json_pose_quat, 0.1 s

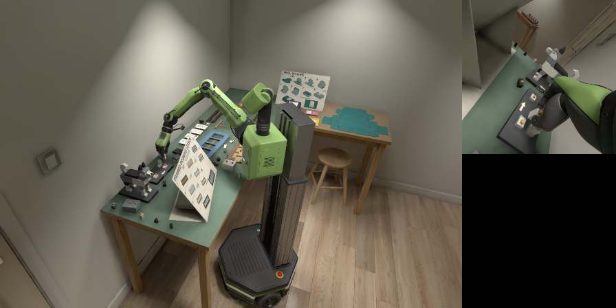R 511 -358 109, 12 1 -99, 57 82 8, 5, tips 15 32 124, 16 58 126, 7 45 63, -10 43 56. Base. Camera 540 1065 1072, -25 -79 -57, -96 29 2
{"arm": {"position": [0.511, -0.358, 0.109], "rotation": [0.055, 0.298, 0.953, 0.023], "gripper": 0.005, "thumb": [0.015, 0.032, 0.124], "index": [0.016, 0.058, 0.126], "middle": [0.007, 0.045, 0.063], "ring": [-0.010, 0.043, 0.056]}, "base": [0.000, 0.000, 0.000]}

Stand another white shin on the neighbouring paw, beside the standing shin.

{"arm": {"position": [0.512, -0.357, 0.097], "rotation": [0.067, 0.297, 0.952, 0.007], "gripper": 0.000, "thumb": [0.017, 0.044, 0.121], "index": [0.018, 0.046, 0.122]}, "base": [0.000, 0.000, -0.001]}
